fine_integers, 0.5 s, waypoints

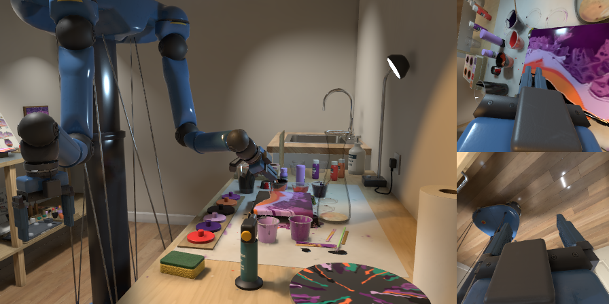R 363 -499 132, 0 0 -100, 1 -100 0, 94. L 524 258 132, 19 74 -65, 40 -66 -63, 9. Base. Camera 1161 -898 426, -58 80 -15, 81 59 -1
36283,-49880,13185,-31403,-84,-47,9400,52440,25819,13186,-22855,-3802,-4344,876,0,0,0

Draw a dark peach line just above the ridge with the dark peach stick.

36255,-49838,13197,-31420,9,-2,9400,52862,25409,13207,-22929,-3844,-4395,0,-2,4,0
